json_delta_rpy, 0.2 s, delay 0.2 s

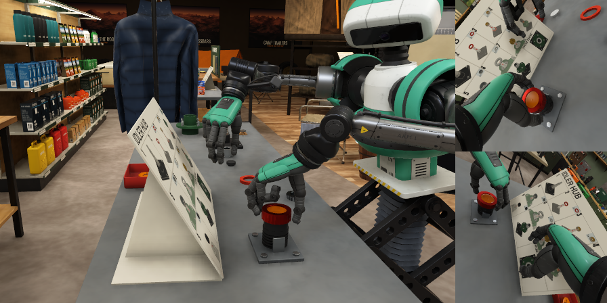R 517 86 996, -1 0 -100, 61 79 0, 62, tips 15 8 125, 23 86 126, 6 85 125, -10 40 66, -21 39 60. L 443 287 932, 0 0 -100, -78 62 0, 65, tips 15 -7 125, 24 -88 125, 6 -86 126, -10 -41 61, -22 -40 55. Base. Camera 644 950 1249, -14 -95 -27, -99 14 2

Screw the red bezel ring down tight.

{"left": {"position": {"x": -0.5, "y": 1.2, "z": 0.5}, "rotation": {"roll": 0.1, "pitch": -0.1, "yaw": 17.4}, "grip": 0.64}}
